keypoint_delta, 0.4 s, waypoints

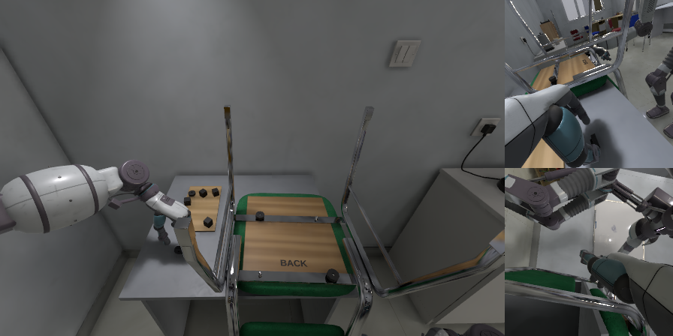R 320 705 214, -69 37 62, -72 -33 -61, 0, tips 83 118 98, 33 101 130, 7 105 137. L -248 598 429, 0 97 -24, -100 0 0, 27, tips 21 -25 153, 22 -91 154, 8 -54 93. Base. Head 0 35. Camera 1401, 0 58 81, 100 0 0

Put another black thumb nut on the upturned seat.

R500500500500500500500500500t501500500i500500500m500500500 L500503437504500618495500617t500500500i500500500m500500500 B500500500
